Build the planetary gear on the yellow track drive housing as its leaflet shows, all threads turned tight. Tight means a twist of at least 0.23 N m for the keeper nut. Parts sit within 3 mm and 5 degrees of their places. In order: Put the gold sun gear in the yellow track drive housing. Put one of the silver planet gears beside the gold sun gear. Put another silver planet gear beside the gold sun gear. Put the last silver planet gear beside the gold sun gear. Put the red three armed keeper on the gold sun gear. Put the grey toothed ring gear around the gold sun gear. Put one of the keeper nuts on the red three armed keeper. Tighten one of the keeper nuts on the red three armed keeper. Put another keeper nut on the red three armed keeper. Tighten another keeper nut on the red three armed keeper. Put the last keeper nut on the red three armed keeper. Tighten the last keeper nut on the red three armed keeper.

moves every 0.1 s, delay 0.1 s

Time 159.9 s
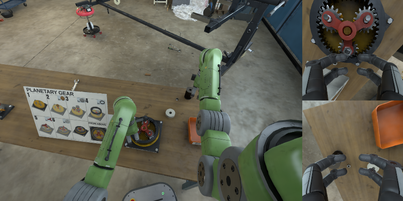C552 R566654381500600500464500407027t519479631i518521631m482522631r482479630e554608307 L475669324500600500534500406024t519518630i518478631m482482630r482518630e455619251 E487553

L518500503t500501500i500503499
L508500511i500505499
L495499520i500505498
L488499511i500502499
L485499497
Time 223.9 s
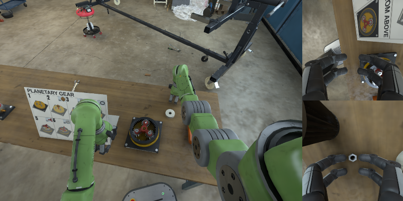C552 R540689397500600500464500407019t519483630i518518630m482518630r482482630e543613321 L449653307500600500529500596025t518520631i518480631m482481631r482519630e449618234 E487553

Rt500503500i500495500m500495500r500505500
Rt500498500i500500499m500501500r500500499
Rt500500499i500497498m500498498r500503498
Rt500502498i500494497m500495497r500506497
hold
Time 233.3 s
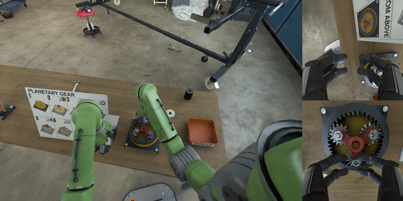C552 R495670343500600500402500518022t519482630i518520631m482518630r482482630e531634281 L449654307500600500529500596025t518520631i518480631m482481631r482519630e449618235 E487553

R506500520
R508501520i500495498
R495501515
R480500507i500494497
R483499494i500498499
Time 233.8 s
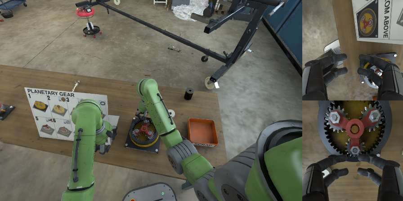C552 R493671350500600500402500518022t519481630i518519630m482518630r482482630e529632285 L449654307500600500529500596025t518520631i518480631m482481631r482519630e449618234 E487553

R495498484
R497499480i500501501
R495500480t500503499
R507499486
R521499493t500504499 L499500500
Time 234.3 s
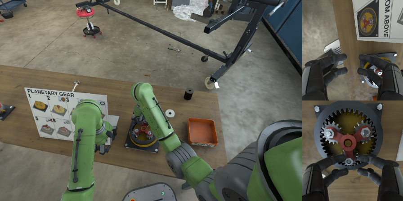C552 R491670343500600500402500518021t518481630i518518630m482518630r482482630e529633281 L449654307500600500529500596025t518520631i518480631m482481631r482519630e449618235 E487553

R517500504t500501500
R505501513
R506500519
R509501519t500499500
R496501515i500494498
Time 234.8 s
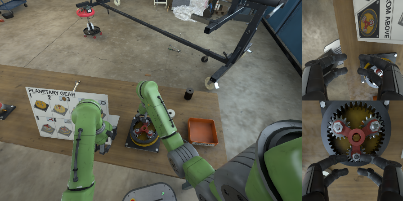C552 R497671349500600500402500518025t518482630i518523632m482518630r482482630e531633284 L449654307501600500529500596025t518520631i518480631m482481631r482519630e450618235 E487553

R479500508i500493498
R482498494i500498499
R495498484
R498499480i500501500
R495500480
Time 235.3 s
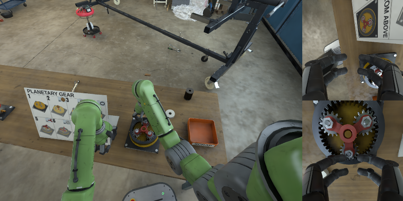C552 R491671346500600500402500518023t518479631i518518630m482518630r482482630e528633283 L449654307500600500529500596025t518520631i518480631m482481631r482519630e449618234 E487553

R506499486t500503499
R520500493t500503499
R517501503t500501500
R506500512
R506499518
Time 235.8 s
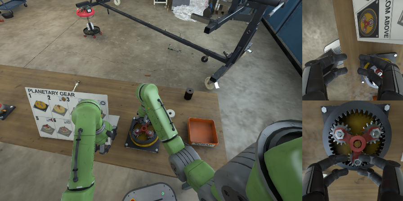C552 R495671345500600500402500518025t518482630i518522632m482518630r482482630e531634282 L449654307500600500529500596025t518520631i518480631m482481631r482519630e449618235 E487553

R508499519i500496499
R495500514i500493498
R479500507i500493498
R482499495i500498499
R495499484i500501500
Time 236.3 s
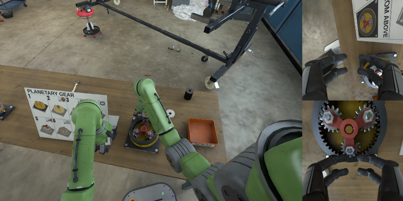C552 R490671349501600500402501518020t518482630i518517630m482518630r482482630e527632286 L449654307500600500529500596025t518520631i518480631m482481631r482519630e449618234 E487553

R498499480
R495500479
R506499485
R520499492t500503499
R517500504
